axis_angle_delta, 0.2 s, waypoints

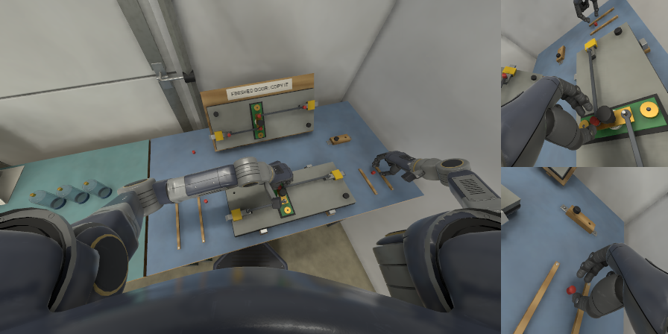R 459 -560 46, 8 2 -100, 96 26 8, 24, tips 15 28 124, 24 66 125, 6 66 125, -10 40 66, -21 39 60. L 362 -114 97, 4 -7 -100, -50 86 -8, 21, tips 15 -29 124, 24 -65 125, 6 -65 125, -10 -40 65, -21 -39 58. Base. Head 0 60. Camera 100 -2 692, 50 0 -87, 0 -100 0

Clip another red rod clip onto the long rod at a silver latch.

right position: 0.0 -0.1 -1.2; gripper: 2.4; thumb: 0.0 -0.1 0.0; index: 0.0 0.0 0.0; middle: 0.0 0.0 0.0; ring: 0.0 0.0 0.0; little: 0.0 0.1 0.0
left position: 0.0 0.0 0.0; gripper: 2.2; thumb: 0.0 0.0 0.0; index: 0.0 -0.1 0.0; middle: 0.0 0.0 0.0; ring: 0.0 0.0 0.1; little: 0.0 0.0 0.1
base: 0.0 0.0 0.0
head: 0.1 -0.1
